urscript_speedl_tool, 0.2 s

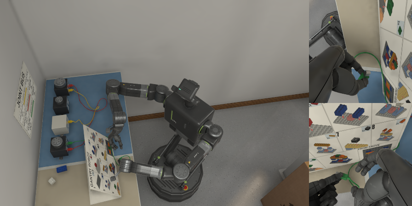R -181 1462 761, 38 76 -53, -77 58 28, 31, tips 15 24 124, 24 70 125, 6 70 125, -10 40 66, -21 39 60. L -168 1536 698, -50 50 71, -54 -82 19, 1, tips 16 -36 124, 16 -59 125, 7 -45 63, -10 -43 56, -22 -42 51. Base. Camera 1652, 3 79 61, 100 -3 0

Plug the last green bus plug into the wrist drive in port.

speedl(in_tool([0.005, 0.009, 0.024, -0.05, -0.03, -0.03]), a=5) # right
rq_move(172) # right
set_thumb([0.000, 0.000, 0.000]) # right
set_index([0.000, 0.000, 0.000]) # right
set_middle([0.000, 0.000, 0.000]) # right
set_ring([0.000, 0.000, 0.000]) # right
set_little([0.000, 0.000, 0.000]) # right
speedl(in_tool([0.000, 0.000, 0.000, 0.00, 0.00, 0.00]), a=5) # left
rq_move(255) # left
set_thumb([0.000, 0.000, 0.000]) # left
set_index([0.000, 0.000, 0.000]) # left
set_middle([0.000, 0.000, 0.000]) # left
set_ring([0.000, 0.000, 0.000]) # left
set_little([0.000, 0.000, 0.000]) # left
set_base([0.000, 0.000, 0.00])
